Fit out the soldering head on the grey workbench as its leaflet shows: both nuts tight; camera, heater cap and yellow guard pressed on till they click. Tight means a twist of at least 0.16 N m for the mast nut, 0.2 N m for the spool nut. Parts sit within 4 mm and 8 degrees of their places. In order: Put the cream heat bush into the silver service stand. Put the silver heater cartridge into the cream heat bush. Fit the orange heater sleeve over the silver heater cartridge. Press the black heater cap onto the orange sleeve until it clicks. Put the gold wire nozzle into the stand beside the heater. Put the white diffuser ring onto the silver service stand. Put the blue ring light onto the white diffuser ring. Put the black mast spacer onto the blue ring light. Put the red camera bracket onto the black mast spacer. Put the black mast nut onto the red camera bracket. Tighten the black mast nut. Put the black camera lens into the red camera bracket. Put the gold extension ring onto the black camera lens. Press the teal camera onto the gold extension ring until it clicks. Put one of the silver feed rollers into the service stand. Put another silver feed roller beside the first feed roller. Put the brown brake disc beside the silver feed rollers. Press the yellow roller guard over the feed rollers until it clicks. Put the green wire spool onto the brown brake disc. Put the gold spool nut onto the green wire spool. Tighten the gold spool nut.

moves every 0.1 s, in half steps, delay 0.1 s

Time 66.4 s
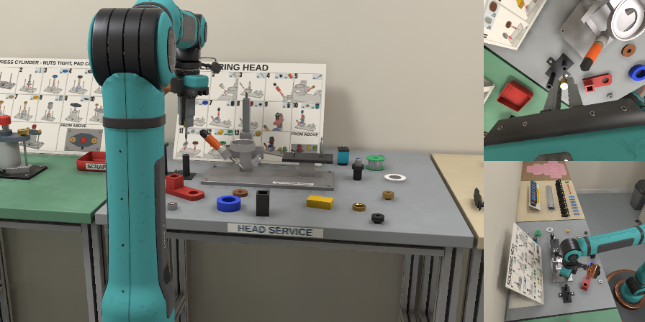C517 R466583607494600501573505431013

R608408480501534539500
R626432476499536539500
R635452473496536538500
R641476470492536539500
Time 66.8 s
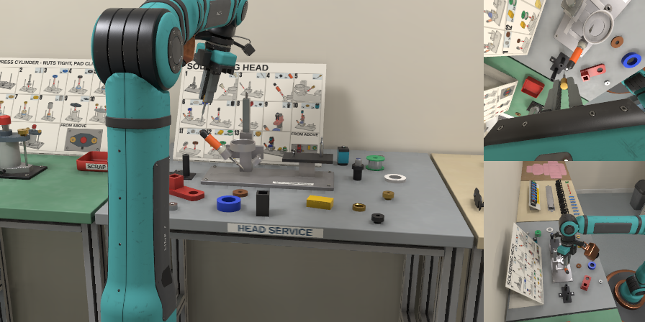C517 R483566604471596504555520419013

R643494470492534537500
R640512468490534535500
R639528469488532536500
R631546470486532538500
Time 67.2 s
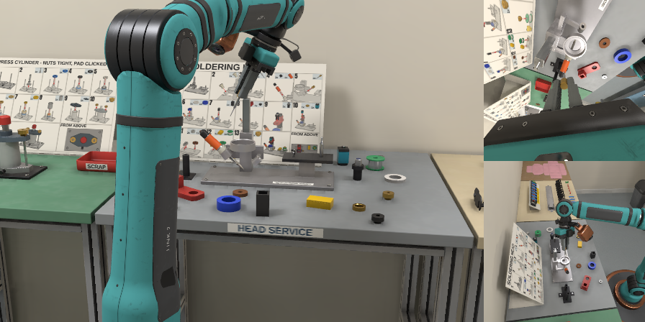C517 R504565600454588507534525409013

R621564475484530538500
R601582477484530538500
R576596483485526534500
R538600487488520527500
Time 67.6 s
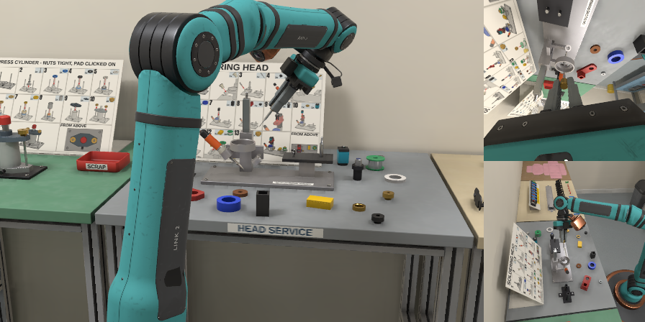C517 R521573596439579509516523404013

R507592494490514519500
R483570498494508512500
R478546501
R482524500
